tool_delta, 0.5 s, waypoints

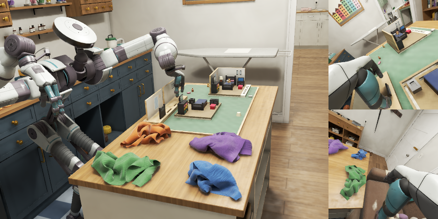R -455 370 1138, 1 100 0, 68 -1 -73, 119, tips 21 -14 152, 30 130 154, 6 130 155. L 55 584 1916, 2 100 1, -37 2 -93, 45, tips 21 -13 153, 22 -102 155, 9 -54 93. Base. Camera 670, -2 34 94, 100 7 0

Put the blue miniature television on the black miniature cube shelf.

R500500500t500500500 L499500529500499500493t500494500i500506500m500500499 B500500500
